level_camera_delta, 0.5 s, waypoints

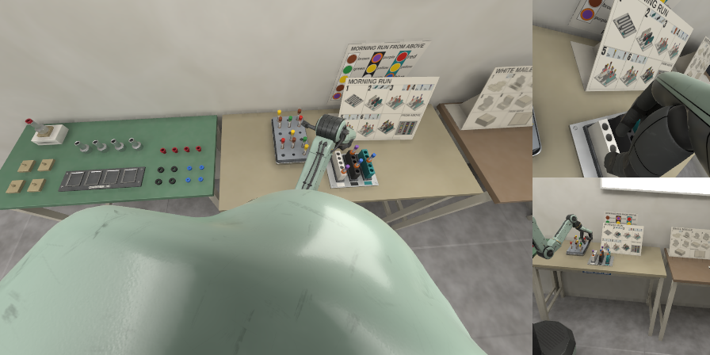R 278 680 457, 7 100 -7, 72 0 69, 13, tips 19 34 148, 21 78 150, 8 53 90, -13 49 80. Base. Camera 853, 0 90 43, 100 0 0

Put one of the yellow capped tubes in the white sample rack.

R412519562509532507501t500501500i500500500m500500499r500500500 B500500500
